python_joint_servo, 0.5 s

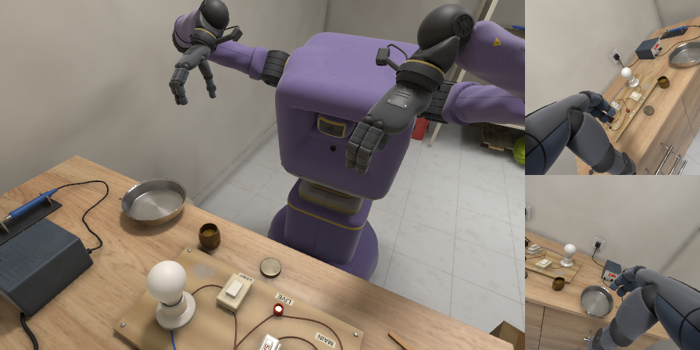R joints 143 70 -89 126 82 -84 77, 517 -285 1041, 19 22 -96, 96 -26 13, 74, tips 17 -3 106, 26 86 107, 7 86 107. L joints 134 36 -83 96 89 -85 47, 590 135 1060, -1 0 -100, -96 28 1, 68, tips 17 1 106, 26 -83 107, 7 -83 107. Torso joints 153. Camera 1034 158 1329, -70 -35 -62, -47 88 3
right.servo_j([2.488, 1.220, -1.548, 2.206, 1.439, -1.470, 1.343])
right.gripper.move(0.074)
right.move_thumb(0.017, -0.003, 0.106)
right.move_index(0.026, 0.086, 0.107)
right.move_middle(0.007, 0.086, 0.107)
left.servo_j([2.335, 0.623, -1.440, 1.676, 1.547, -1.480, 0.812])
left.gripper.move(0.068)
left.move_thumb(0.017, 0.001, 0.106)
left.move_index(0.026, -0.083, 0.107)
left.move_middle(0.007, -0.083, 0.107)
torso.move(0.153)

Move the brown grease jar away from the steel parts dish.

right.servo_j([2.237, 1.065, -1.696, 2.345, 0.801, -1.379, 2.251])
right.gripper.move(0.075)
right.move_thumb(0.017, -0.005, 0.105)
left.servo_j([2.111, 0.474, -1.452, 1.430, 1.581, -1.212, 0.319])
left.move_thumb(0.017, 0.002, 0.106)
left.move_index(0.026, -0.082, 0.107)
left.move_middle(0.007, -0.082, 0.107)
torso.move(0.152)
